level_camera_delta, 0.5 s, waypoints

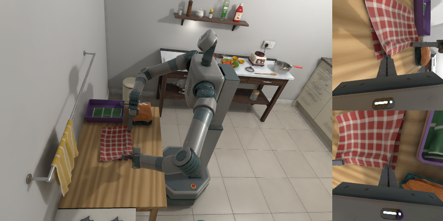R -116 1207 1165, -8 94 -33, -12 32 94, 2. L -65 1210 926, -21 70 68, -9 -71 70, 2. Base. Camera 1238, 9 65 76, 99 -13 0

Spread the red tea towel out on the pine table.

R500500502501500500522 L501499493500500500533 B500500500
